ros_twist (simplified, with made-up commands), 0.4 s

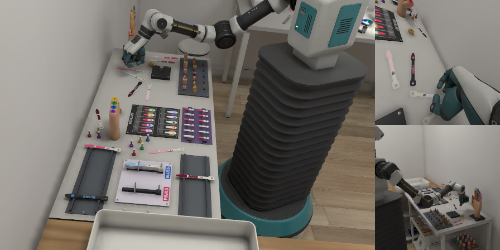R 588 -394 50, -1 0 -100, 97 24 -1, 7, tips 17 31 106, 18 61 108, 7 44 74, -10 40 66, -21 39 60. Base. Camera 1026 918 854, -39 -68 -63, -90 41 11

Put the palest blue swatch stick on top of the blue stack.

twist: {linear: {x: 0.005, y: -0.004, z: -0.050}, angular: {x: 0.00, y: 0.00, z: 0.51}}
gripper: {position: 0.005}
thumb: {thumb_x: 0.000, thumb_y: 0.000, thumb_z: -0.001}
index: {index_x: 0.000, index_y: -0.004, index_z: -0.001}
middle: {middle_x: 0.000, middle_y: 0.000, middle_z: -0.003}
ring: {ring_x: 0.000, ring_y: 0.000, ring_z: 0.000}
little: {little_x: 0.000, little_y: 0.000, little_z: -0.002}
cmd_vel: {linear: {x: 0.000, y: 0.000}, angular: {z: 0.000}}
